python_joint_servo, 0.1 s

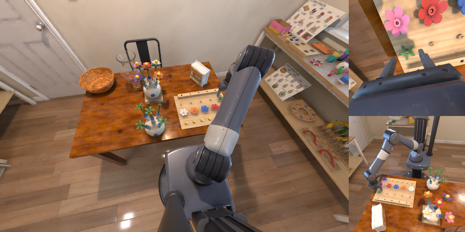R joints 32 60 63 0 56 -35, 542 -297 64, 0 0 -100, -7 100 0, 63. Torso joints 476. Base. Head -8 60. Camera 8 143 745, 50 -7 -86, -13 -99 0
arm.servo_j([0.552, 1.048, 1.107, -0.001, 0.985, -0.619])
arm.gripper.move(0.063)
torso.move(0.476)
base.move(0.000, 0.000, 0.000)
head.move(-0.132, 1.042)

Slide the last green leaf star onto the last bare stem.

arm.servo_j([0.552, 1.061, 1.084, -0.009, 0.993, -0.609])
